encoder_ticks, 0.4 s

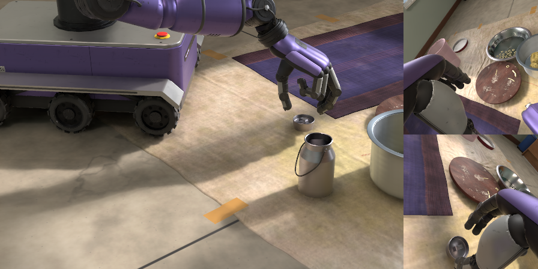R joints 25 11 -38 80 -12 -52 46, 714 -149 84, -1 0 -100, 100 0 -1, 75, tips 26 31 218, 41 133 219, 11 133 219, -17 70 116, -37 68 105. L joints 55 7 -58 98 5 -93 58, 774 -34 445, 0 0 -100, -100 0 0, 168, tips 26 18 216, 37 -182 218, 7 -183 219, -22 -184 213, -49 -181 180. Torso joints 155. Camera 676 -2007 1014, -13 86 -49, 99 14 -3
2329,2171,1612,2956,1908,1461,2573,75,26,31,218,41,133,219,11,133,219,-17,70,116,-37,68,105,2673,2128,1388,3167,2103,989,2713,168,26,18,216,37,-182,218,7,-183,219,-22,-184,213,-49,-181,180,155

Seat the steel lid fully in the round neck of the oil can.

2331,2151,1615,2882,1878,1522,2595,76,26,31,218,41,133,219,12,133,219,-17,70,116,-36,68,104,2673,2128,1388,3167,2104,989,2713,168,26,18,216,37,-182,218,7,-183,219,-22,-184,213,-49,-181,180,155
